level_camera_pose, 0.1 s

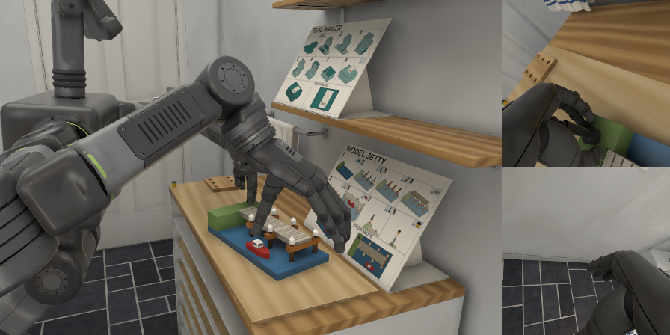R 65 243 517, 0 100 0, 97 0 -25, 96, tips 15 -12 123, 21 106 124, 4 106 125, -13 107 122, -28 104 102. L -1 449 1211, 0 100 -1, -9 -1 -100, 32, tips 15 -23 124, 24 -71 125, 7 -70 125, -10 -40 66, -21 -39 59. Base. Camera 1295, 0 27 96, 100 0 0
R516561379500600500597500475096t500500500i500500500m500500500r500500500l500500500 L500612553500600499491499400032t500500500i500500500m500500500r500500500l500500500 B500500500

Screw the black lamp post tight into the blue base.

L500612553500600500505500400032t499500500
